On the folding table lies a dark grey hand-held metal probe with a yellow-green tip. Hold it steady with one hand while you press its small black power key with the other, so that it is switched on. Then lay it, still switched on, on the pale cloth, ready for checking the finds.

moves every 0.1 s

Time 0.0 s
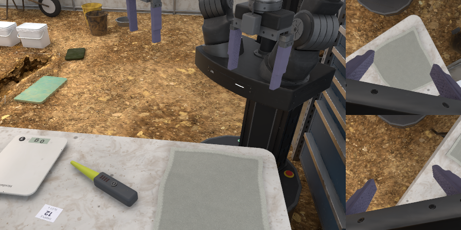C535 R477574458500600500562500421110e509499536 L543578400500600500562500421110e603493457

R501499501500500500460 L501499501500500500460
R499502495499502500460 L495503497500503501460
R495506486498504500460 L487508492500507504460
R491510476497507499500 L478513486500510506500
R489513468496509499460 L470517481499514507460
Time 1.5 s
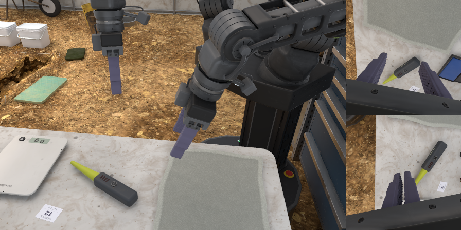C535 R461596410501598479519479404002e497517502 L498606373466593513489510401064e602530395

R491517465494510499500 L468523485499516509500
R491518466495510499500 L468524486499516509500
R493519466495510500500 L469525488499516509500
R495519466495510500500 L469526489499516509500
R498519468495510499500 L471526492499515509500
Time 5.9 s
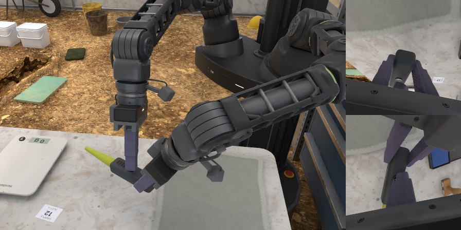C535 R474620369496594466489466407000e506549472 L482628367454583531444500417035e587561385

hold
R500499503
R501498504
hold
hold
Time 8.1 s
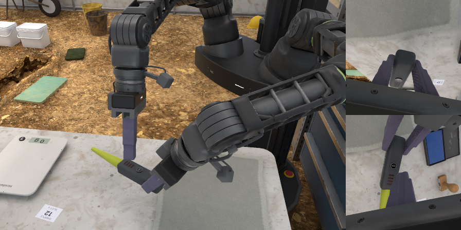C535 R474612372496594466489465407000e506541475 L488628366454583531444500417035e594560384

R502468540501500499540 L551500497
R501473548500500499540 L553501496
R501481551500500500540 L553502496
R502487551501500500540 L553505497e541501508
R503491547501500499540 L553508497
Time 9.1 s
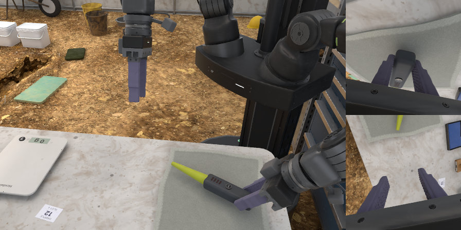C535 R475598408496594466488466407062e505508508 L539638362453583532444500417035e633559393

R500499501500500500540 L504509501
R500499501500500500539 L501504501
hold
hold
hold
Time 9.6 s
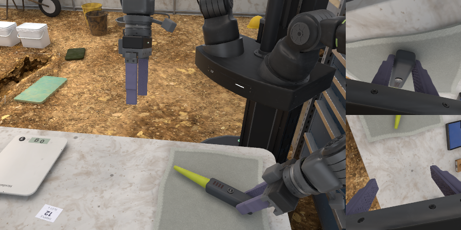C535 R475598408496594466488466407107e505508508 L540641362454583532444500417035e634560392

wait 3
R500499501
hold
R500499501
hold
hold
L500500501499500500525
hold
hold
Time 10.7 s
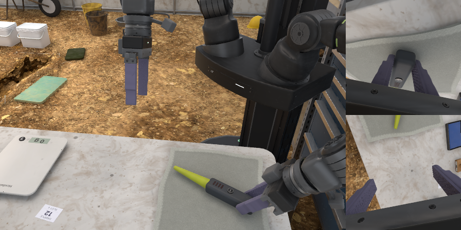C535 R475598408496594466488466407110e505508508 L540641362454583532444500417035e634560393

R500499501
hold
hold
hold
hold
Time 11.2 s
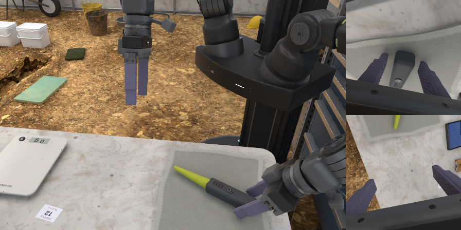C535 R475597408496594466488466407110e505508508 L540641362454583531444500417060e634560393

L502493500
L504484498
L507475497
L509467496e505488505
L509463495
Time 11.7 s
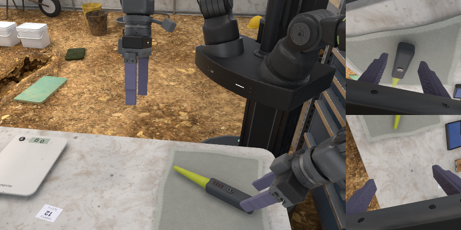C535 R475597408496594466488466407110e505508508 L543631360454583531444500417060e635555394

L509463495
L508467496e497479505
L506475497e496481504
L503484499e497490502
Le498497500
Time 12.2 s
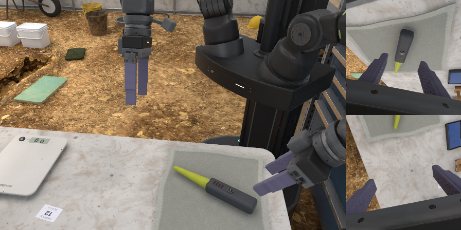C535 R475597408496594466488466407110e505508508 L546616358454583531444500417060e635546397

hold
hold
hold
hold
hold
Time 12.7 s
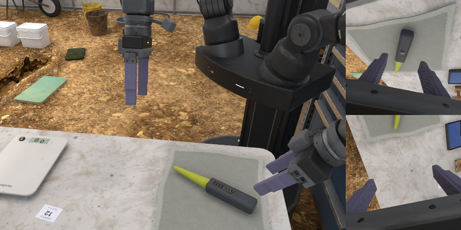C535 R475597408496594466488466407110e505508508 L546616358454583531444500417060e635546397

hold
hold
hold
hold
hold
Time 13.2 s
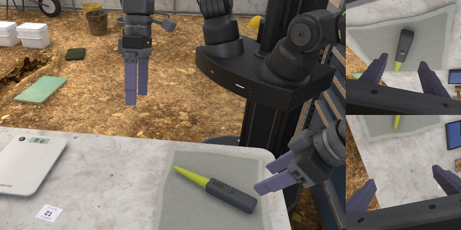C535 R475597408496594466488466407110e505508508 L546616358454583531444500417060e635546397

done
